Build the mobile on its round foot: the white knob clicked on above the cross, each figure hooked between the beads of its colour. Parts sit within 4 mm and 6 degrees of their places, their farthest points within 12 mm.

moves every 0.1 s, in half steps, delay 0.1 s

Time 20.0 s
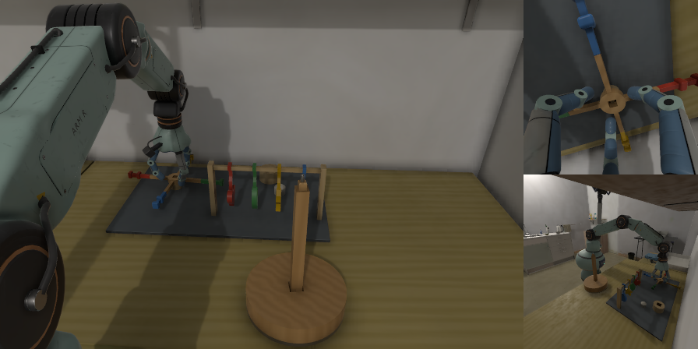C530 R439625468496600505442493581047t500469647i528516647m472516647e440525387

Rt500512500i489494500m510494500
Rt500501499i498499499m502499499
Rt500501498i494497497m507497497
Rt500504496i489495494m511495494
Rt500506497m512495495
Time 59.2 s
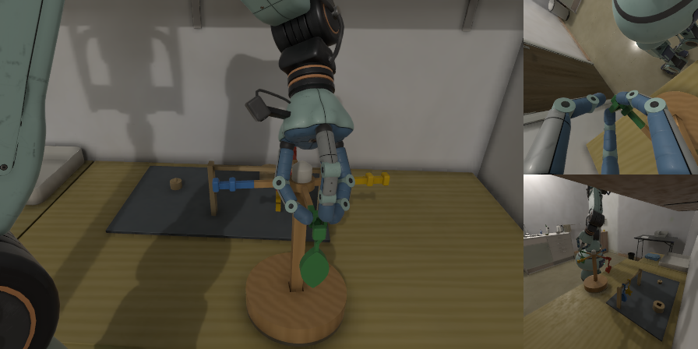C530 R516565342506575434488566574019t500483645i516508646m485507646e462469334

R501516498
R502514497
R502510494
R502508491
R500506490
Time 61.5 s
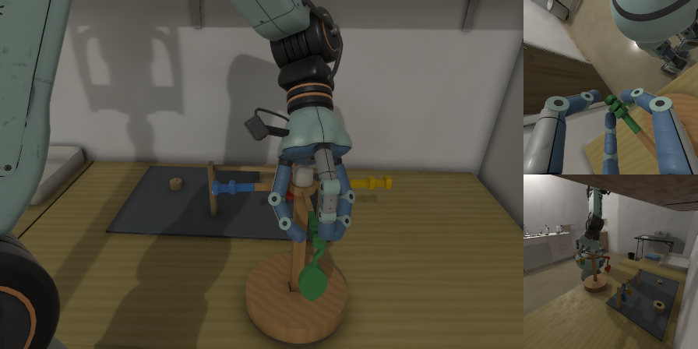C530 R516569340505575434488566574037t500474647i523513647m477513647e463469334

hold
hold
hold
hold
hold
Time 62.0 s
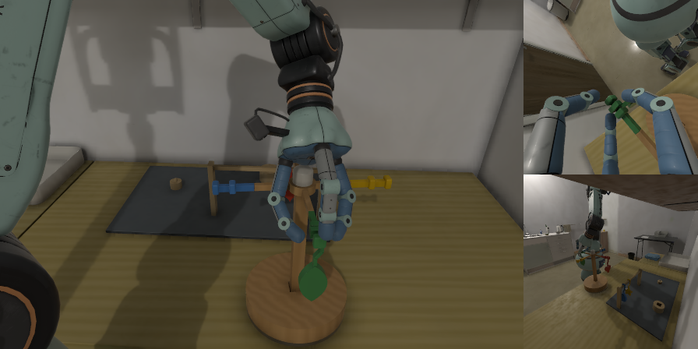C530 R516569340505575434488566574038t500473647i523513647m476513646e463469334

R500490503t500497500i503502500m498502500
R500476507
R497458518501498498500
R494444531503496500500
R482442557507484500500
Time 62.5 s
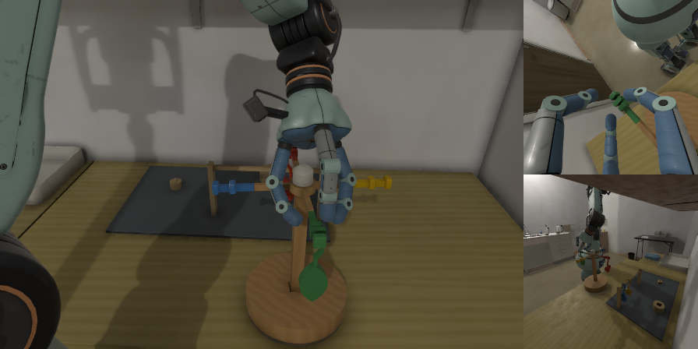C530 R515559346507576436486565575044t500470647i526515647m474515646e460468332

R471448586511470498500
R462466604514460498500
R458486616513452500500
R460508620512448501500
R461526618510448500500
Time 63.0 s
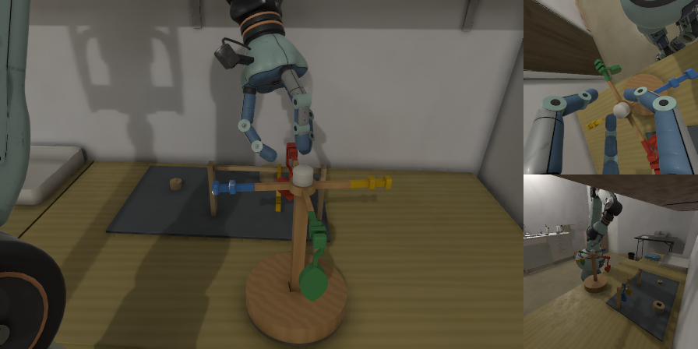C530 R506553372529582451459558571044t500470647i526515647m474515646e451467334

R465540616507448498500
R466546615505448496500
R470552613504450495500
R475558614501452496500
R480562613499452494500
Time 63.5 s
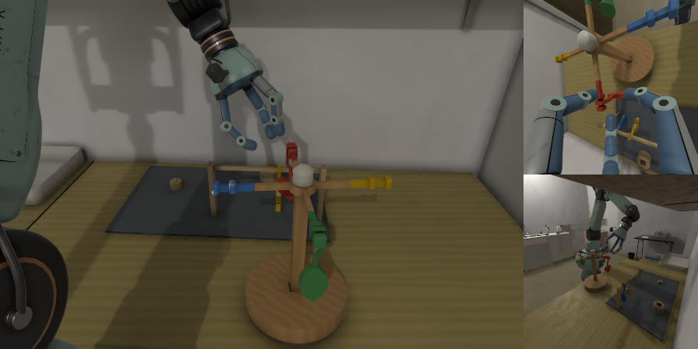C530 R498565404551581472433558547044t500470647i526515647m474515646e448474348

R487566610498452493500
R496572605496452492500
R504578598494454491500
R513574580493462492500
R521564558493470492500
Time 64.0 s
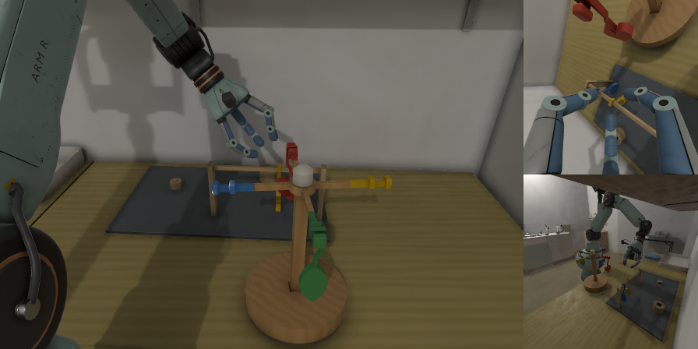C530 R499585433565576492425565512044t500470647i526515647m474515646e447488365

R521548536496478495500
R515532516500486497500
R510516507
hold
hold
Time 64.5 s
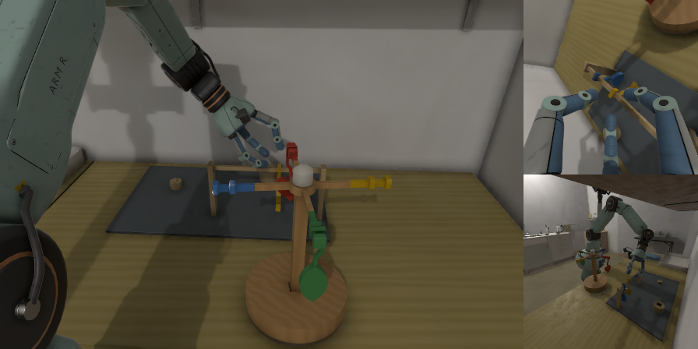C530 R501591437567575496426567505044t500470647i526515647m474515646e448493370

R501500498
hold
R501500498498500499500
R504504498
R510510500
R520518500
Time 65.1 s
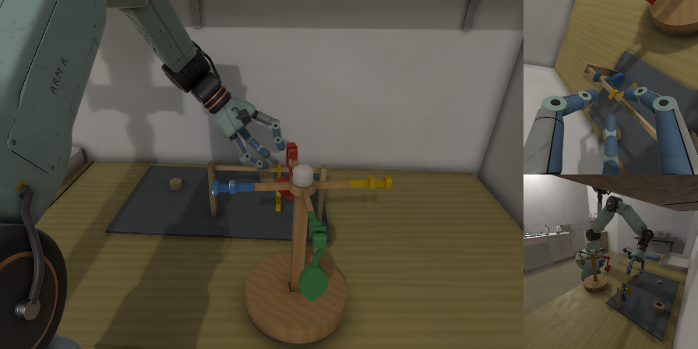C530 R502592436567574496426567504044t500470647i526515647m474515646e449494370

R528526499
R528528499t500512500i489494500m510494500
R521522498
R514514498500502500500t500511500i489494500m510494500
Rt500503499i495497498m504497499
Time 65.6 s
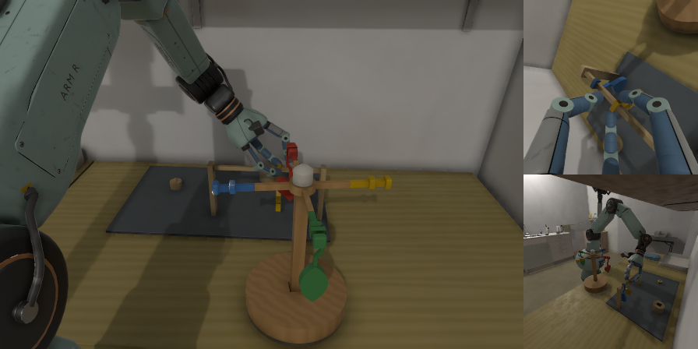C530 R509597436567574495426567505022t500482647i517510647m483510647e452497373

Rt500502499i496498498m504498498
Rt500504499i495497498m505497498
hold
hold
hold
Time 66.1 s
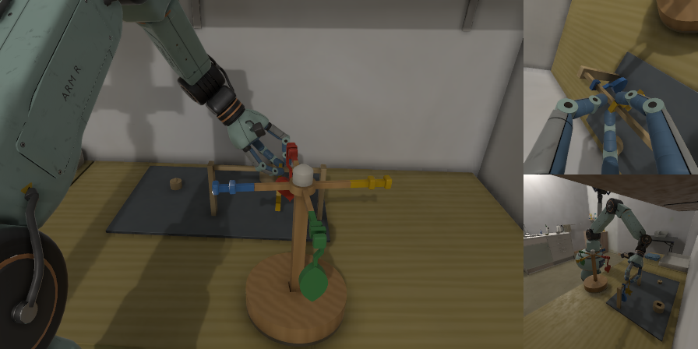C530 R509598436567574495426567505016t500486646i515507646m484507646e452498373

hold
Rt500498501i498501500m503501500
Rm504501500
R500496500t500498501
R500490500i497501499m505500499
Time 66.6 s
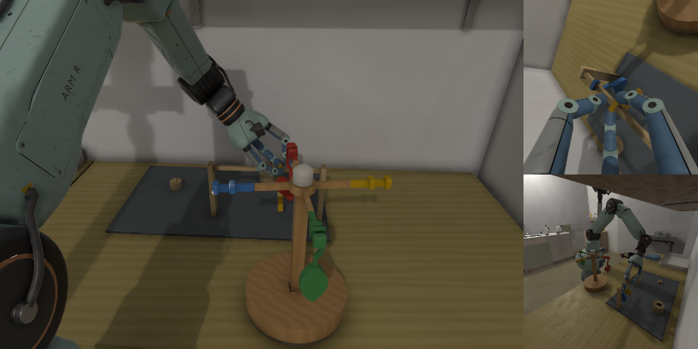C530 R509597436567574495426567505018t500485646i516508647m484509647e452497373

R502484501m505499499
R500480503i496500499m506499499
R500482510
R500484523i495499498m506499498
R502484534i494499498
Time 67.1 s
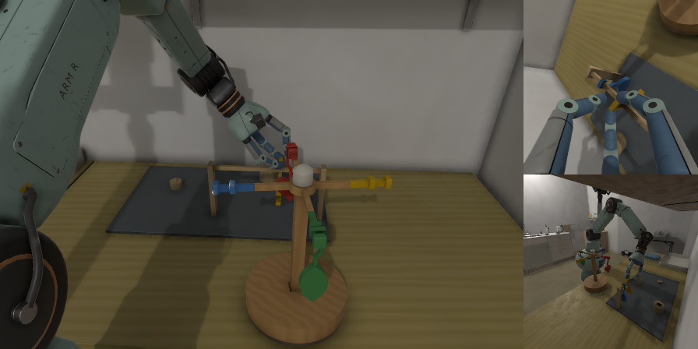C530 R509593439567574495426567505018t500485647i516509648m485509648e452497372

R503480540m506499497
R505470544500498500500i493499498
R506456549500494500500m507499497
R509438542501492498500i492498497
R514420518501490498500
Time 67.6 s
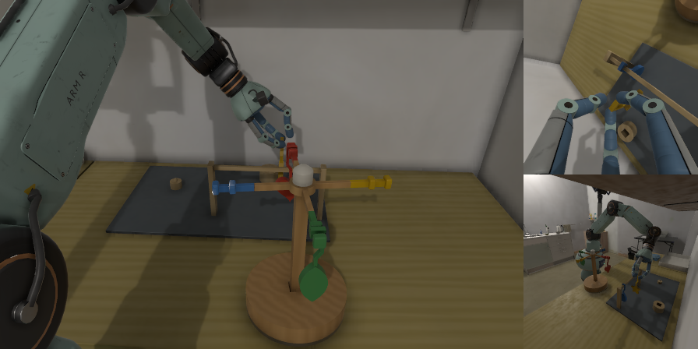C530 R510582450567574497426567502018t500485647i516509648m485508647e452500374

R520414483502490501500i492498497m507498497
R528416449502490501500i491498496
R539430422502492501500m508498497
R545454404500492500500i491498496
R550476393500494500500i491498496m509499496
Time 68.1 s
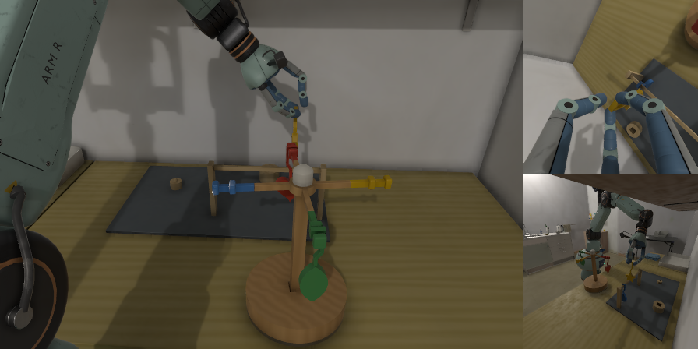C530 R520562433567574505426567496017t500485647i515508647m485508647e454482357

R554494391i490498496
R556502392499498502500
R556504392
R553502390500500500500m510499496
R550498390i489499496
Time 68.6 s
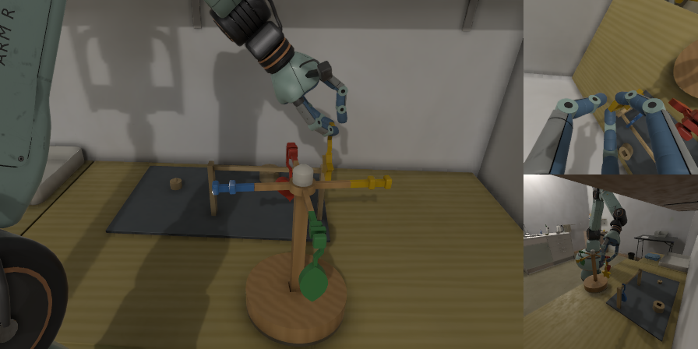C530 R535563403566575507426567495017t500485647i515508647m485508647e455470339

R542496397
R532496414m511499496
R522498437
R515500456i488499496
R508500476
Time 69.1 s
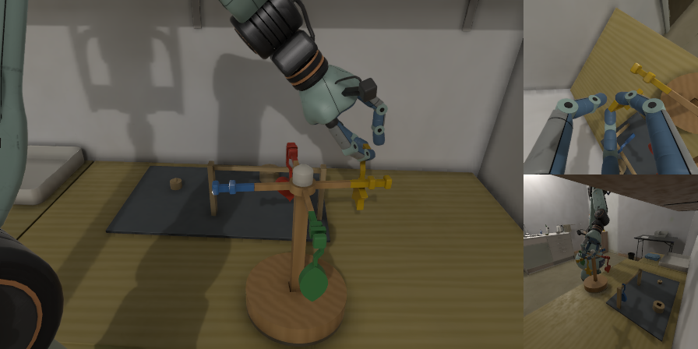C530 R542562385566575507426567495017t500485647i515508647m485508647e454465328

Rm512499496
R501500498
R500500500i488498495
Rm513499495
Ri487498495
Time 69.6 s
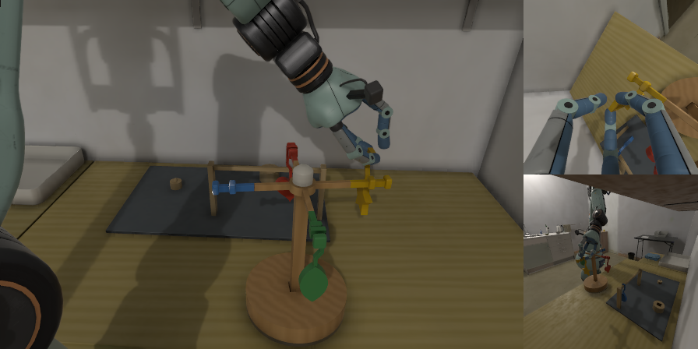C530 R542562384566575506426567495017t500485647i515508647m485508647e454465328

R501500496i487498494
R502502484m513498494
R504504471500498500500
R506506459i487499494m514498494
R504508458m514498494
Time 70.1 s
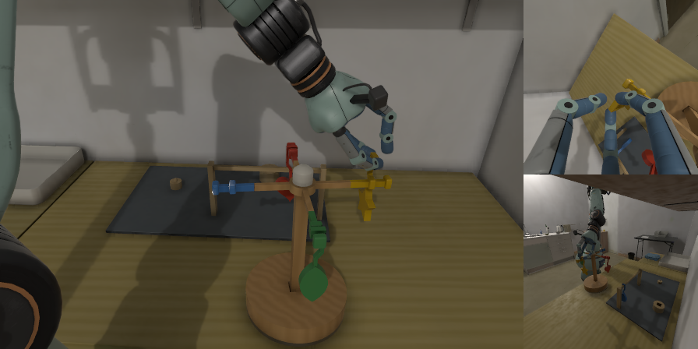C530 R543563378566574507426567494017t500485647i515508647m485508647e453464325

R503510462i486498494
R501512476
R500516487
R500518497m515498493
R502516501i485498494
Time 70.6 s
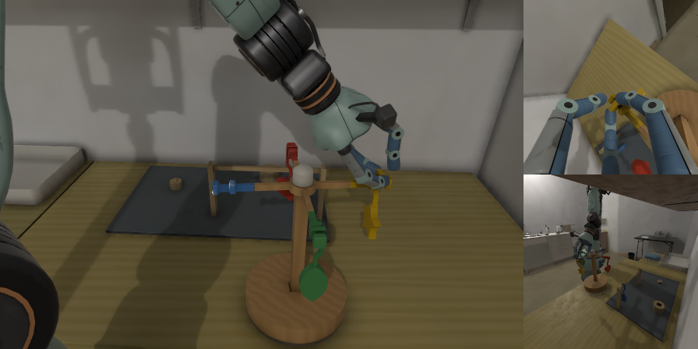C530 R544567372566574507426567494017t500485647i515508647m485508647e453464324

R502512501
R500506500m515498493
hold
Ri484498493
hold
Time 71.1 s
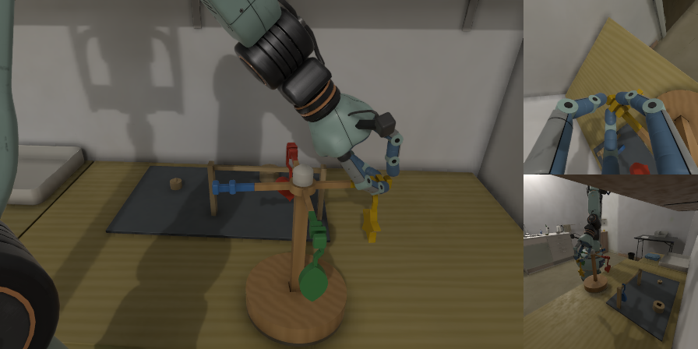C530 R544568373566574507426567494017t500485647i515508647m486508647e454464325

Rt500489500i493504494m505503495
Rt500488500i496505494m503505495
Ri497506495m502505496
Ri499504497m501504497
Ri500503499m500502499
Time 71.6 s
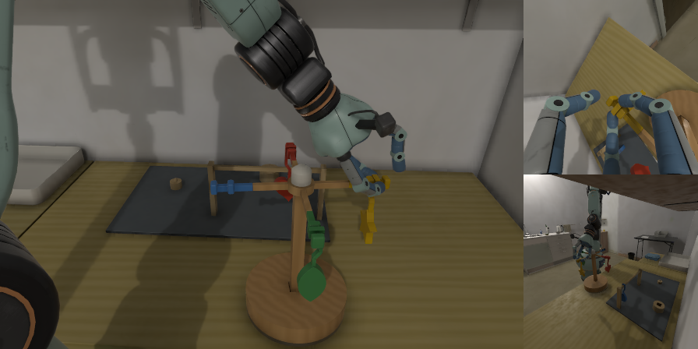C530 R544568373566574507426567494030t500473647i516514643m484513643e454464325

Ri501503501m499502500
Ri502502502m499502501
Ri502502502m498501502
Ri505499502m496500502
Ri505498502m495498502
